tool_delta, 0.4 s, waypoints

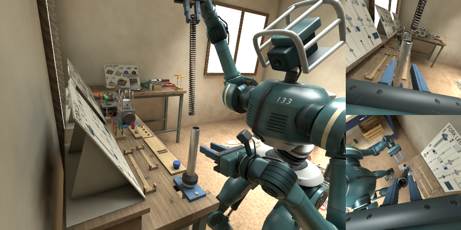R 60 -102 682, 11 86 -50, -98 1 -21, 21. L 131 279 502, -55 13 82, 83 0 56, 35. Base. Camera 488, 2 33 94, 100 -7 0

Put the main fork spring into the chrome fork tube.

R544494540499497499490 L500500500 B500500500
